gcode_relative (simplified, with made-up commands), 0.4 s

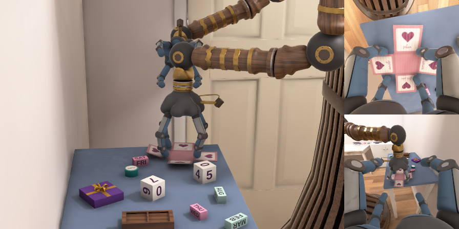R 463 -166 1031, 6 98 -21, 69 -19 -69, 140, tips 0 -80 179, 80 0 179, 0 80 179, -80 0 179. L 460 72 841, 1 7 -100, -64 77 5, 110, tips 0 65 179, 64 1 178, -1 -64 178, -65 0 179. Base. Camera 523 1665 1472, -2 -95 -31, -100 2 0

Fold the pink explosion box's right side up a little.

T1 G91 G1 X0.0 Y0.0 Z0.0 A0.0 B0.0 C0.0 S140.5
T2 G91 G1 X-1.1 Y-3.8 Z-0.2 A0.0 B0.0 C0.0 S80.8
T2 M100 (thumb) 0.0 -15.4 0.1
T2 M100 (index) -14.0 -0.1 -0.4
T2 M100 (middle) 0.1 14.8 0.1
T2 M100 (ring) 15.8 0.0 0.1
